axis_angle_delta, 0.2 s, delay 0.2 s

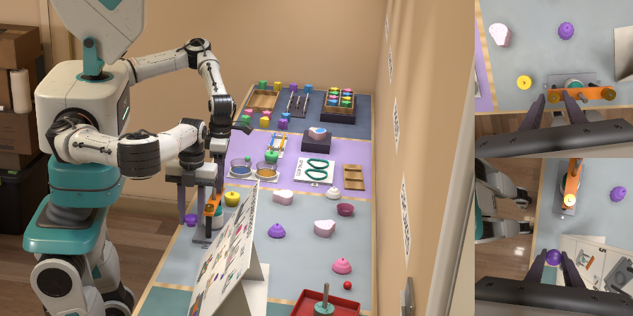R 346 -184 148, 0 0 -100, 99 -16 0, 36. L 411 86 119, 0 0 -100, -8 -100 0, 46. Base. Camera 444 -1747 1049, 1 91 -42, 100 0 4

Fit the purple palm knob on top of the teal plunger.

right position: 0.7 2.6 0.8; gripper: 2.7
left position: 0.3 1.7 5.0; rotation: -0.22 -0.67 -0.71 0.1
base: 0.0 0.0 0.0
